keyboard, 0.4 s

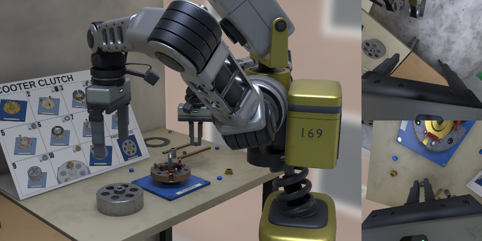R 43 517 1541, 0 100 1, -100 0 10, 13. L -142 322 964, 0 100 0, -27 0 -96, 110. Base. Camera 618, 0 28 96, 100 1 0

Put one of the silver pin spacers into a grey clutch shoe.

R> a30 r28 s78 q14 x13
